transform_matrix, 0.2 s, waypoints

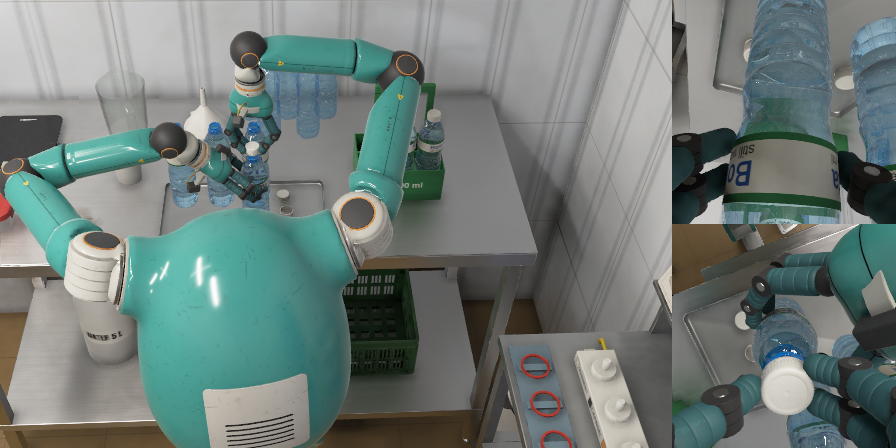R 348 -79 252, 0 1 -100, 44 90 1, 23, tips 0 -20 145, 12 19 146, -12 20 146. L 348 -75 150, 11 -71 -70, 99 17 -2, 52, tips 0 35 145, 12 -35 146, -12 -34 146. Base. Camera -1000 69 1384, 68 -17 -71, -21 -98 3
right matrix: -0.899 0.437 0.002 0.348 0.437 0.899 0.008 -0.079 0.002 0.009 -1.000 0.252; gripper: 0.023; thumb: 0.000 -0.020 0.145; index: 0.012 0.019 0.146; middle: -0.012 0.020 0.146
left matrix: -0.130 0.985 0.111 0.348 0.683 0.170 -0.710 -0.075 -0.718 -0.016 -0.695 0.150; gripper: 0.052; thumb: 0.000 0.035 0.145; index: 0.012 -0.035 0.146; middle: -0.012 -0.034 0.146
base: 0.000 0.000 0.000

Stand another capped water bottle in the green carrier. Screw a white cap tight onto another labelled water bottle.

right matrix: -0.899 0.437 0.002 0.348 0.437 0.899 0.008 -0.079 0.002 0.009 -1.000 0.250; gripper: 0.008; thumb: 0.000 -0.008 0.140; index: 0.012 0.008 0.142; middle: -0.012 0.009 0.142
left matrix: -0.129 0.985 0.112 0.348 0.683 0.170 -0.710 -0.075 -0.719 -0.015 -0.695 0.151; gripper: 0.037; thumb: 0.000 0.021 0.142; index: 0.012 -0.023 0.144; middle: -0.012 -0.023 0.145
